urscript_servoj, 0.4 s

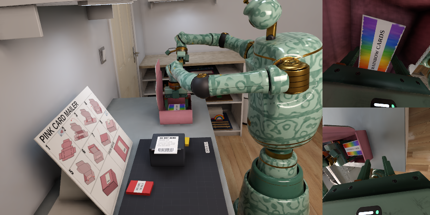R joints 115 72 -97 102 146 -94 59, 476 -316 152, 8 46 -88, -1 -89 -46, 34. L joints 93 -4 -87 69 118 -111 18, 501 -75 30, 1 0 -100, -100 1 -1, 88. Torso joints 290. Base. Camera 463 1157 546, 9 -92 -37, -100 -7 -7
servoj([2.0048, 1.2606, -1.6864, 1.7881, 2.5472, -1.6475, 1.0378]) # right
rq_move(176) # right
servoj([1.6234, -0.0648, -1.5118, 1.2070, 2.0679, -1.9348, 0.3124]) # left
rq_move(50) # left
set_torso([0.290])
set_base([0.000, 0.000, 0.0000])

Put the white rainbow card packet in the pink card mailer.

servoj([2.0048, 1.2616, -1.6862, 1.7897, 2.5458, -1.6460, 1.0375]) # right
servoj([1.6184, -0.0635, -1.5160, 1.2083, 2.0614, -1.9276, 0.3092]) # left
rq_move(25) # left
